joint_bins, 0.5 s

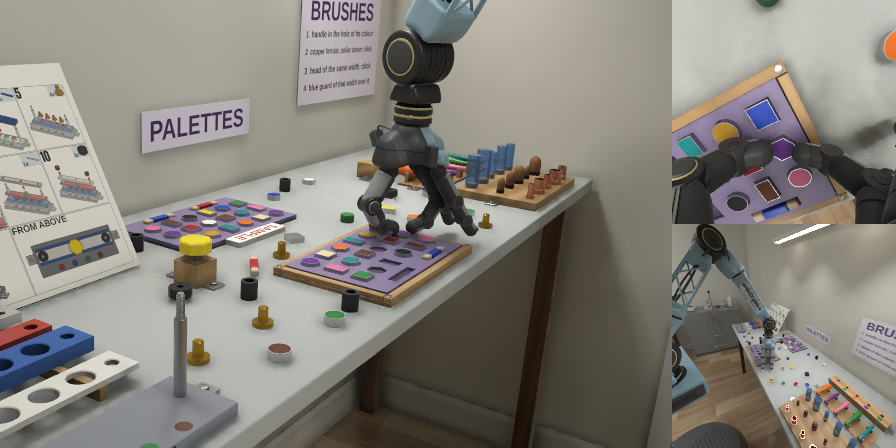R joints -24 38 -30 121 38 30 104, 605 -6 16, 0 0 -100, -76 -65 0, 16, tips 0 -22 158, 30 116 164, 0 18 160, -30 115 165. Torso joints 450. Camera 489 1177 375, 18 -94 -29, -98 -21 6

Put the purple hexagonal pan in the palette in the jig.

126 125 126 129 125 130 129 33 128 125 128 128 128 128 128 131 129 128 125 131 128
